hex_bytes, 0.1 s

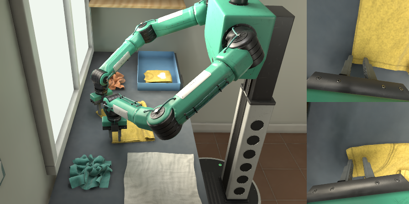R -238 982 1372, 0 100 0, 77 0 63, 26. L -148 983 1151, 0 100 0, 99 0 13, 28. Base. Camera 1782, 2 55 83, 100 -3 0

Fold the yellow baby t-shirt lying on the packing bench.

800811812800800800C8F7FE80C80A800800800C52800800800
